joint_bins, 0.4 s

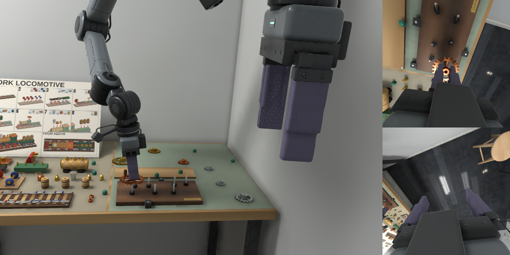R joints -6 107 -12 130 -65 2 129, 303 -437 414, 0 0 -100, 0 -100 0, 94. L joints -35 36 -54 110 32 -56 44, 73 176 82, 14 3 -99, 20 -98 0, 17. Torso joints 767. Base. Camera 192 -791 514, 4 96 -28, 100 -2 7

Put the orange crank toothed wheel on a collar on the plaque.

128 128 128 128 128 128 128 255 129 125 131 121 122 132 132 1 128 128 128 128
